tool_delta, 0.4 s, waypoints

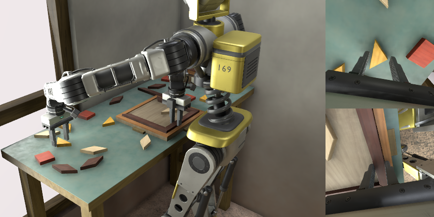R 61 743 1371, 0 100 0, 79 0 -62, 25. L -387 759 1242, 0 100 0, -59 -1 -81, 49. Base. Camera 782, 0 45 89, 100 -1 0

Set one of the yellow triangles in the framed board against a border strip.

R500500500500500500515 L500500500500500500451 B500500500
